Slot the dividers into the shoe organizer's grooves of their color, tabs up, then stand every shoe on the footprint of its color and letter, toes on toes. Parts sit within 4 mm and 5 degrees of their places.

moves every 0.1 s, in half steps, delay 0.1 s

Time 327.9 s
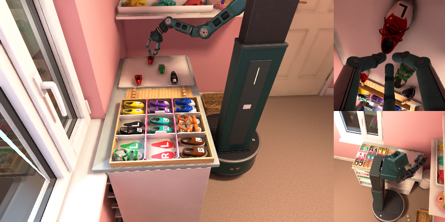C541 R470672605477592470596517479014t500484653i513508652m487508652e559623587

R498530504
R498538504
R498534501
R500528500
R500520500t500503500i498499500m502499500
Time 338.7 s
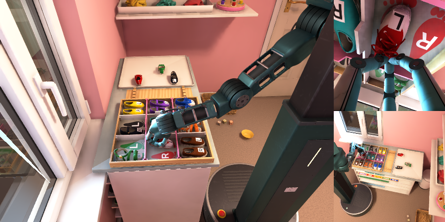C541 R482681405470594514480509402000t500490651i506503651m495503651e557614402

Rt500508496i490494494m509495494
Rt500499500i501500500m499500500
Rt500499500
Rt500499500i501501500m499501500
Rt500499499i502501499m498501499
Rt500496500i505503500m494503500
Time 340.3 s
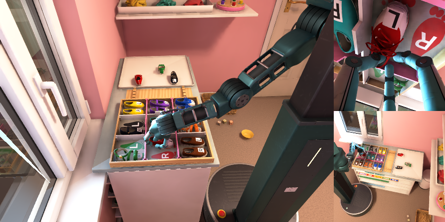C541 R482681405470594514480508402018t500483652i515509652m485509652e556613402

hold
R500496500
R500492500
R500484500
R500474500
R500464500
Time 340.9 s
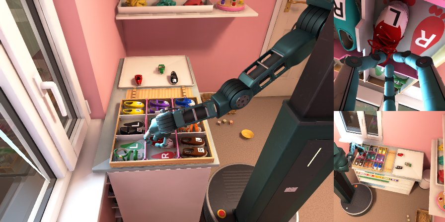C541 R482679405470594514480508402018t500483652i515509652m485509652e557614402

R501460502t500502500i499499500m502499500
R500472506500506503500t500503499i497498499m504498499
R496484511498516507500t500510495i487493493m513492493
R490492519496532514500t500501500i499500500m501499500
R485492526494546521500t500505498i493496497m507496496
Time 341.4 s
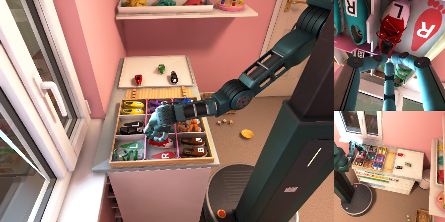C541 R482672406468593516472507404002t500489649i508505649m492504649e557615402

R482494534491558526500t500495503i505503504m494503504
R480492541486564530500m495503503
R481494545483568530500
R482496544481566530500
R482496544479566528500
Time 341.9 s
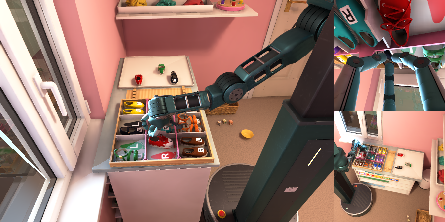C541 R476670416457586527428485433013t500485652i513507652m487507652e552609406

R484496546476566528500
R486496549474568528500
R487498550471568525500
R489496554467570523500
R490496559464572523500
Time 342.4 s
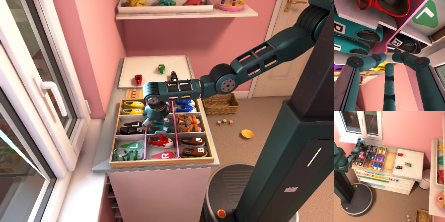C541 R473669429456583534411456491013t500485652i513507653m487507652e548606415

R494496561462574520500
R497498561459574517500
R501496562458574512500
R504498563457574508500
R508498562457574508500
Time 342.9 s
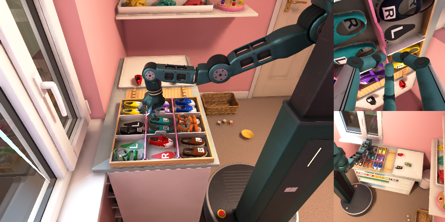C541 R472669444466589531436454562013t500485652i513507653m487507652e546604430

R514500559456574506500
R519500560456574504500
R521500558457574499500
R522500557459574495500
R525500555459574493500
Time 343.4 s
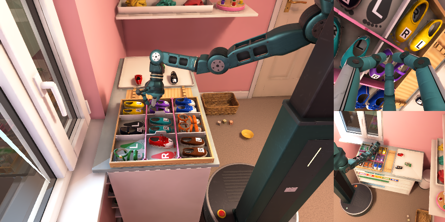C541 R476669459479597513494485599013t500485652i513507653m487507652e549604447

R530500553461574488500
R533502551463574484500
R534502550466576482500
R537504547468578480500
R540504544472578479500
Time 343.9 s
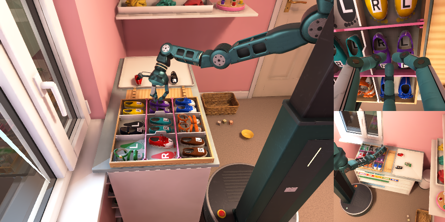C541 R484669472493599490559513580013t500485652i513507653m487507652e555605460

R542504543473578478500
R542506540476578478500
R542508537478578477500
R539508530482568479500
R532508525487556482500
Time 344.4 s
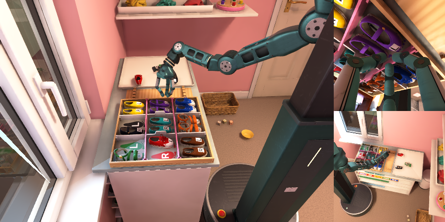C541 R495671482498595470598509520013t500485652i513507653m487507652e566615464

R521508516494540487500
R513506510495526491500
R507504502
hold
R500500500502500499500
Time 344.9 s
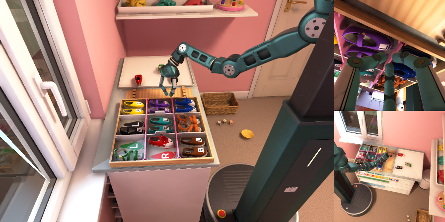C541 R500672485497594465600501494013t500485652i513507653m487507652e571619463

hold
hold
B501500500
B506500501
B515500502
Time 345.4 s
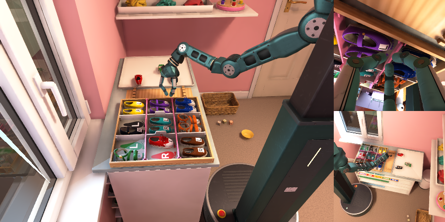C541 R500672485498594466600500494013t500485652i513507653m487507652e571619463

B526500504
B537500505
B547500507
B555500508
B561501509
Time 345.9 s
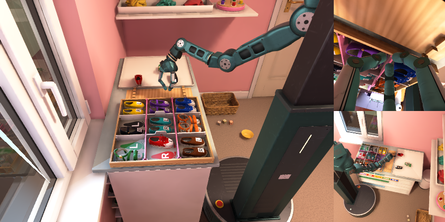C541 R498672501498594466600500495013t500485652i513507653m487507652e569619478

B566501509
B569501509
B571500508
B570501509
B567501509
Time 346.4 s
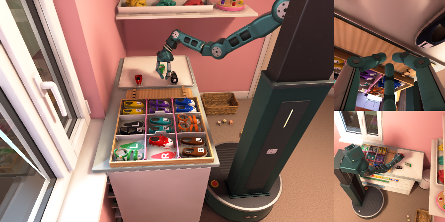C541 R493672532499594466600500498013t500485652i513507653m487507652e565619510

B563501509
B556500506
B548500506
B540500505
B530500505
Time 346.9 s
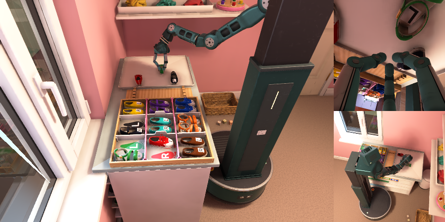C541 R488672558500594465600500501013t500485652i513507653m487507652e561619540

B519500503
hold
hold
hold
R505496506500502500500 B501500500
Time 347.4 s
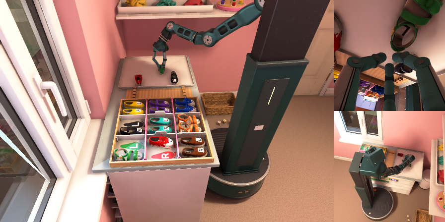C541 R487672564501594466600500502013t500485652i513507653m487507652e559619548

R511494519500504500500
R521494534500506500500
R529498541500508500500
R527500535500508500500
R519504523502506499500
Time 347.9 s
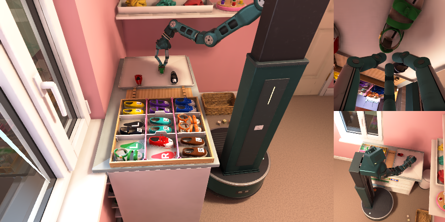C541 R491671571499594466600500497013t500485652i513507653m487507652e562620550

R508504512
hold
hold
hold
R500512500498502501500
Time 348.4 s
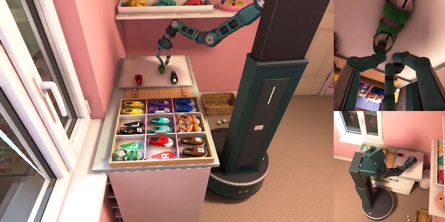C541 R493672573499594466600500495013t500485652i513507653m487507652e563621551

R498526501
R500536503498502501500
R497532503
R500526500
R500516500t500503500i497499500m502499500
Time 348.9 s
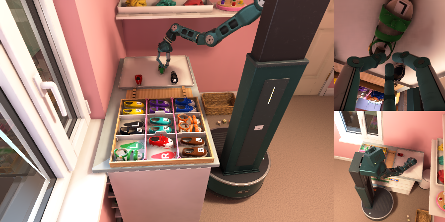C541 R492678574497594465600500494013t500485652i513507653m487507652e563621552

R500510500t500505500i496497500m504498500
R500506500t500505500i495497500m504497500
Ri495497500m505497500
Ri498499499m502499499
Rt500513493i485491490m515491490
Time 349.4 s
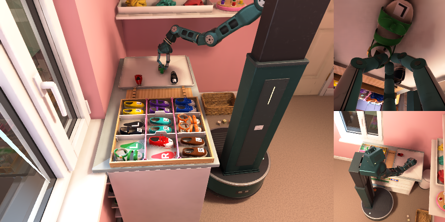C541 R492680574497594466600501494006t500488653i510506654m490506653e563620552

Rt500523485i473484477m527484478
R500498500t500530479i466480468m533481469
R500488500t500529479i468482470m531482471
R500472500i470482472m530483472
R500458500t500528480m529483473
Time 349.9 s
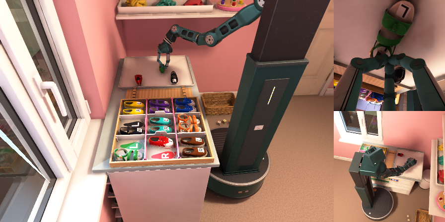C541 R492679573497594465600500494000t500490652i506504651m494504650e563621552

R500446500m529482473
R500442500
R500452500
R500466500
R500482500i471482473m529482473
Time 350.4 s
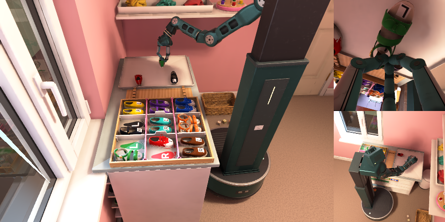C541 R492667573497594466600501494000t500490652i506504651m494504650e563621552

Ri471481473m529482473
Ri471481473m529482473
Ri471481473m529482473
Ri471481473m529482473 B499500500
Ri471481473m528481474 B495500501
Ri471481473m528481473 B486500502
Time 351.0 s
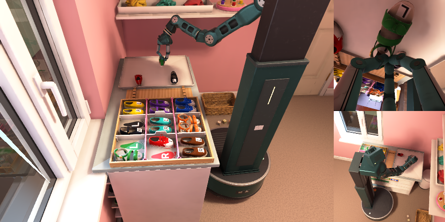C541 R492665573497594465600501494000t500490652i506504651m494504650e563620552

Rt500529479i471481473m528481473 B475500503
Ri471481473m528481473 B464500505
Ri471481473m528481473 B455500506
R502498496i472480473m528481473 B447500507
Ri472480473m528481473 B441500508
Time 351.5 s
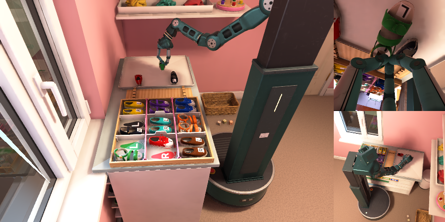C541 R493665555498594465600501495000t500490652i506504651m494504650e564620537

Ri472480473m528481473 B435499509
Ri472480473m528481473 B432499510
Ri472480473m528481473 B429499509
Ri472480474m528480474 B428499508
Ri472480474m527480474 B430499508
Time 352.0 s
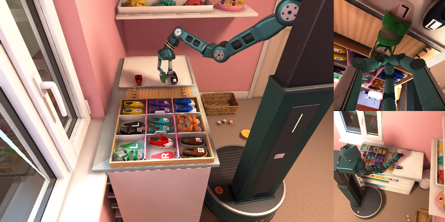C541 R496665516499594465600501499000t500490652i506504651m494504650e567620502

Ri472480474m527480474 B433500507
Ri472480474m527480474 B437500507
Ri472480474m527480474 B443500508
Ri473480474m527480474 B451500508
Ri473480474m527480474 B460500505
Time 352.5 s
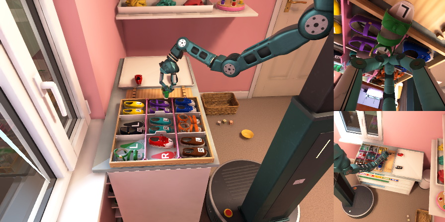C541 R500665480500594466600501501000t500490652i506504651m494504650e571620467

Ri473479474m527480474 B468500504
Ri473479474m527480474 B478500503
Rt500529478i473479474m527480474 B489500502
Ri473479474m527480474 B498500504
Ri473479474m527480474 B503500510
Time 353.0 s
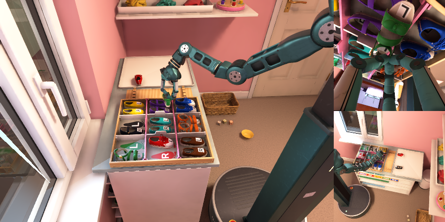C541 R501665467500594466600501503000t500490651i506504651m494504650e574620452

Ri473479475m526480475 B504500519
Ri473479475m526480475 B505500528
R499498496i473479475m526480475 B506500538
Ri473479475m526480475 B507500546
R499500498i473479475m526480475 B508500554
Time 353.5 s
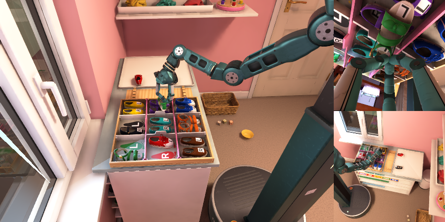C541 R495665457504594466599501512000t500490651i506504651m494504650e569620450

Ri474479474m526480475 B509500561
Ri474479474m526480475 B511501568
Ri474479474m526480475 B512501574
R500500497i474479475m526480476 B512501577
Rt500530478i474479475m526480475 B513501581
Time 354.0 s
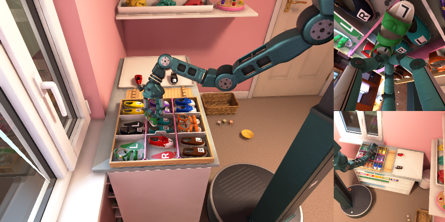C541 R483665429512594467594501535000t500490651i506504651m494504650e558620440

Ri474479475m525480475 B513501583
Ri474479475m525480475 B514501585
Ri474479475m525479476 B514501586
Ri474479475m525479476 B514501586
Ri474479475m525479476 B513501584
